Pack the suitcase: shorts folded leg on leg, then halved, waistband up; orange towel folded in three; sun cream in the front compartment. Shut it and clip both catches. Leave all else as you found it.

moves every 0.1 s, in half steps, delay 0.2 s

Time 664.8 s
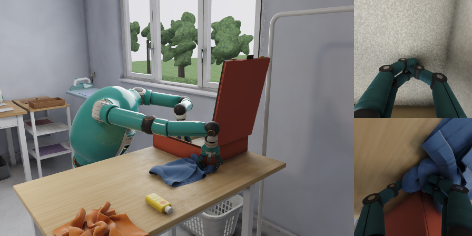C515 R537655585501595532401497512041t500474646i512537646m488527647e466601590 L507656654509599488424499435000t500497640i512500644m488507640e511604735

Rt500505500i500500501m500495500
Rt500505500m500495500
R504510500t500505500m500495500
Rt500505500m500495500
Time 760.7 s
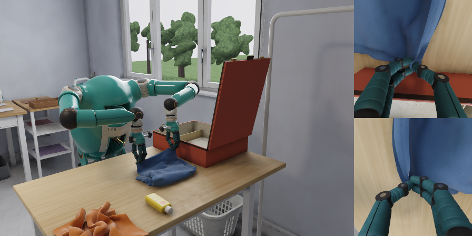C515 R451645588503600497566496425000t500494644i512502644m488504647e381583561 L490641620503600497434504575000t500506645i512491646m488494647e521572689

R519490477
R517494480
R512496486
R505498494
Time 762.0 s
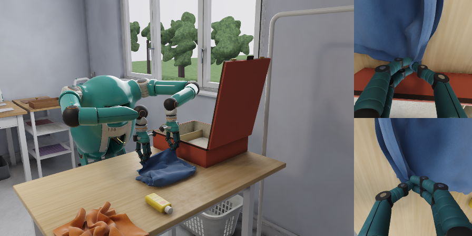C515 R456642583503600497566496425000t500494644i512502644m488504647e383582562 L490641620503600497435504575000t500506645i512491646m488494647e521572689

R500506503 L503506503
R499512510 L505514504
R499518517500502500500 L505522507
R497522519 L506528508
R496524517 L508530506
R494524516 L505528504
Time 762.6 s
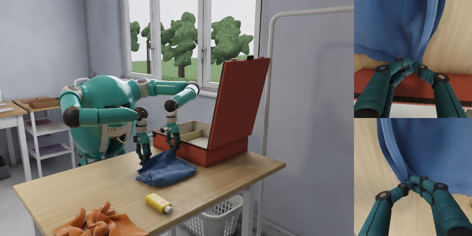C515 R456645585503600496565496424000t500494644i512502644m488504647e384584563 L491644621503600497435504575000t500506645i512491646m488494647e521574690

R493526515 L500528506
R493526515 L496530507
R492524512 L494526508
R492520509 L494522508499502502500
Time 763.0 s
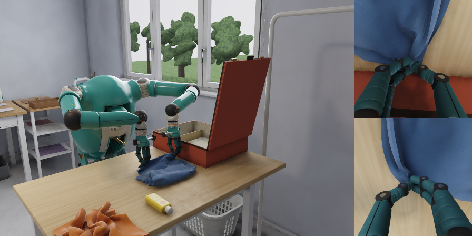C515 R454650589503600497565496424000t500494644i512502644m488504647e384587563 L492650623503600497434504575000t500506645i512491646m488494647e522577691

R494516508 L494516508
R496512505 L495512506500500500500
R499506502
hold
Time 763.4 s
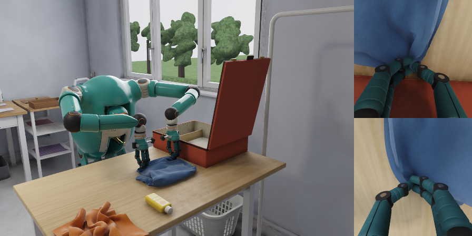C515 R453654591503600496565496424000t500494644i512502644m488504647e383589563 L490655624502600497435504576000t500506645i512491646m488494647e522579691

R500502500
hold
hold
R500498500t500524485i500485492 L500500500t500473483m500523487
R501496498t500515491i500493496m500487493 L500498500t500483489i500514493m500514492
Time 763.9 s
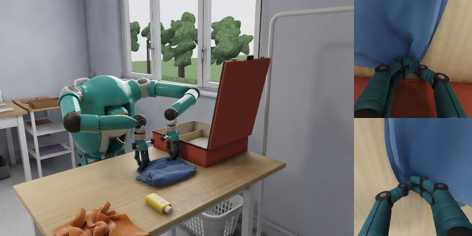C515 R453655591503600497565496424000t500494644i512502644m488504647e383589563 L490655624502600497435504576000t500506645i512491646m488494647e522579691

R501494498t500497498i500509501m500505498 L501496498t500502497i500498498m500497497
R501494498t500484501i500519503m500517500 L501494498t500516500i500487500m500485499e500490500
Rt500481502i500521503m500519500 L501494498t500519501i500486501m500483500
R501496498 L501494498t500519501i500488501m500485501
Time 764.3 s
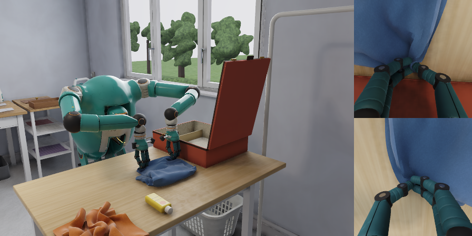C515 R453653591503600496565496424010t500485644i512513646m488513646e383589563 L490654624502600497435504576011t500514644i512485646m488486646e522578691

R500496500t500494501i500509501m500507501 L500496500t500508501i500495501m500493501
R501494498t500499500i500505500m500504501 L501494498t500501500m500498500
R501494498 L501494498t500498500
R501494498i500499500 L500494500t500498500
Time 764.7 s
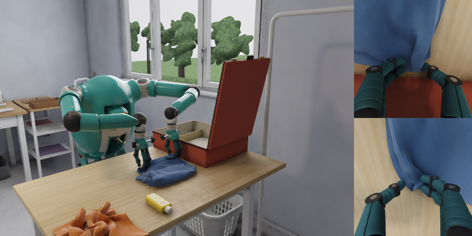C515 R453653591503600497565496424031t500475646i512524647m488523647e383588563 L490653624502600497435504576032t500526645i512477647m488476646e522578691

hold
Ri500498500m500500499 L500500500
Rm500499500
hold
hold
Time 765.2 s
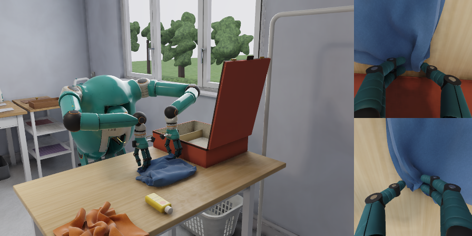C515 R453652590503600497565496424030t500476646i512524647m488523647e383588563 L490652624502600497435504576030t500524645i512477647m488477646e522577691

R500492500t500491500i500508500m500509500 L500494500t500509500i500492499m500492500
R499486502t500489500i500510500m500511500 L498486499t500511500i500489499m500489500
R500484500i500509500 L498482499i500491500
R500484500 L498482499
R500484500 L498482499
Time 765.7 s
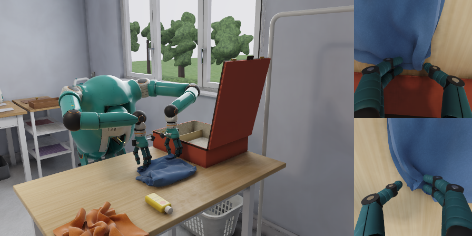C515 R453649590503600497565496424048t500466646i512532647m488532647e383586563 L490650624503600497435504576049t500534645i512468646m488468646e522576691

R500484500 L498484499i500499500
L500492500
hold
hold
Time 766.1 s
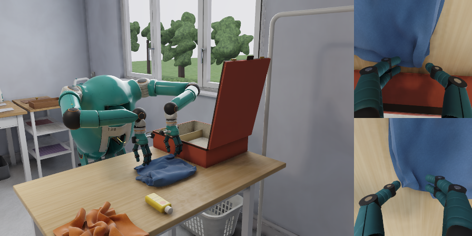C515 R453646590503600497565496424051t500465646i512534647m488534647e383585563 L490647624502600497435504576052t500535645i512466647m488466646e522574691

R499506502 L499506502
R496512502 L497514503
R493522502 L496524505
R492526501 L495528506
R493526502 L495528506
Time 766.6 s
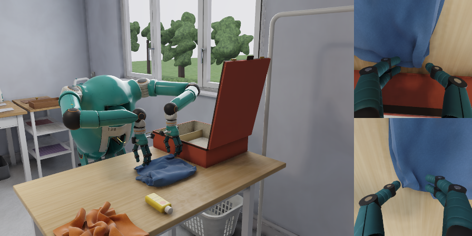C515 R452648591503600496565496424051t500465646i512534647m488534647e383586563 L490649624502600497435504576052t500535645i512466647m488466646e522576691

R493522502 L495524506
R495518503 L496518505
R496512502 L497512503
hold
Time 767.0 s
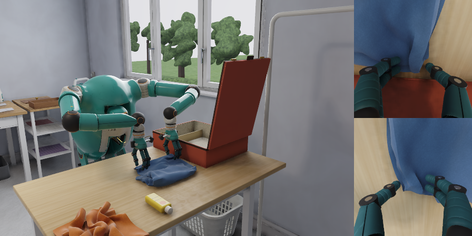C515 R451654591502600497565496424051t500465646i512534647m488534647e382589563 L488655626502600497435504576052t500535645i512466647m488466646e522579692

hold
hold
Rt500505500i500495500m500495500 L500502500t500495500i500505500m500505500
hold
Rt500505500i500495500m500495500 L500500500t500495500i500505500
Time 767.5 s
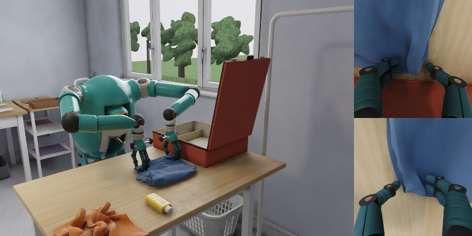C515 R450655591503600497565496424051t500465646i512534647m488534647e382589563 L488656626502600497435504576052t500535645i512466647m488466646e522579692

Rt500505500i500495500m500495500 Lt500495500i500505500m500505500
Rt500505500i500495500m500495500 Lt500495500i500505500m500505500
Rt500505500i500495500m500495500 Lt500495500i500505500
Rt500505500i500495500m500495500 Lt500495500i500505500m500504500
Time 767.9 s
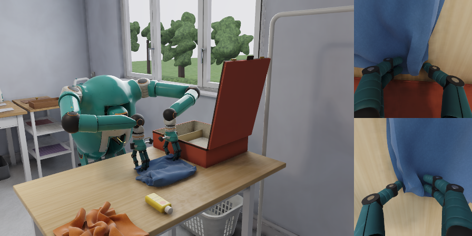C515 R450655591503600497565496424037t500472646i512527647m488527647e382589563 L488656626502600497435504576038t500528645i512473647m488473646e522579692

Rt500505500i500495500m500495500 Lt500495500i500505500m500504500
Rt500505500i500495500m500495500 Lt500495500i500505500m500504500
Rt500505500i500495500m500495500 Lt500495500i500505500m500504500
Rt500505500i500495500m500494500 Lt500495500i500505500m500504500
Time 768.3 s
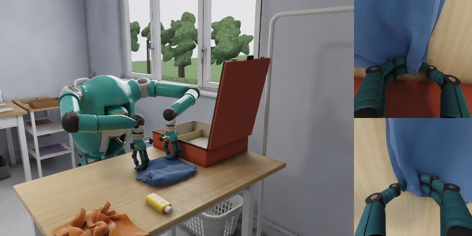C515 R450655591503600496565496424027t500478646i512522647m488522647e382589563 L488656626502600497435504576028t500522645i512478647m488477646e522579692

Rt500505500i500495500m500494500 Lt500495500i500506500m500504500
Rt500505500i500494500m500494500 Lt500495500i500506500m500504500
Rt500505500i500494500m500494500 Lt500495500i500506500m500504500
Rt500505500i500494500m500494500 Lt500495500i500506500m500504500
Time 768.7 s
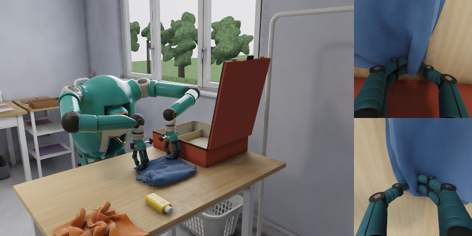C515 R450655591503600497565496424014t500484646i512515647m488515647e382589563 L488656626502600497435504576015t500516645i512485647m488482646e522579692

Rt500505500i500494500m500494500 Lt500495500i500506499m500504500
Rt500505500i500494500m500493500 Lt500495500i500506499m500504500
Rt500505500i500494500m500493499 Lt500495500i500506499m500504500
Rt500506500i500494500m500492499 Lt500494500i500506500m500504500
